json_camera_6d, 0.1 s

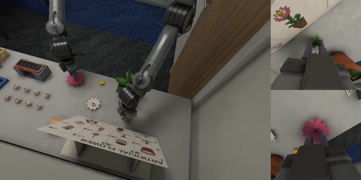R -357 -86 814, -11 52 85, -71 -63 30, 26. L -47 133 734, -11 52 85, -51 -76 40, 26. Base. Camera 731, 11 -52 -85
{"right": {"position": [-0.357, -0.086, 0.814], "rotation": [-0.692, 0.573, -0.438, -0.713, -0.635, 0.296], "gripper": 0.026}, "left": {"position": [-0.047, 0.133, 0.734], "rotation": [-0.855, 0.385, -0.347, -0.507, -0.763, 0.402], "gripper": 0.026}, "base": [0.000, 0.000, 0.000]}

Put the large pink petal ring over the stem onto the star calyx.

{"right": {"position": [-0.357, -0.086, 0.813], "rotation": [-0.693, 0.573, -0.438, -0.713, -0.635, 0.296], "gripper": 0.026}, "left": {"position": [-0.048, 0.139, 0.743], "rotation": [-0.855, 0.385, -0.347, -0.507, -0.763, 0.402], "gripper": 0.026}, "base": [0.000, 0.000, 0.000]}
